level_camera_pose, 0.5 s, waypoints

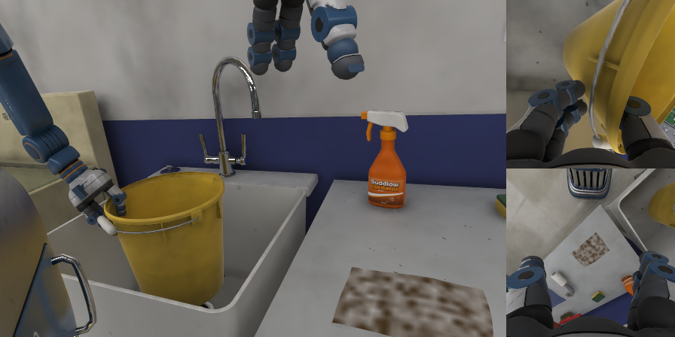R 45 15 351, 0 100 0, -37 0 93, 115, tips 0 -72 116, 15 70 117, -15 70 117. L -378 349 752, 53 85 -6, 85 -53 1, 11, tips 0 18 117, 15 -16 117, -15 -16 117. Camera 1243, -4 34 94, 99 11 0
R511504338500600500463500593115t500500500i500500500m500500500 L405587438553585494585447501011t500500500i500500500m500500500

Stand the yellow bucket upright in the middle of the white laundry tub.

L406611438554584495584446501000t500481486i500510495m500511494
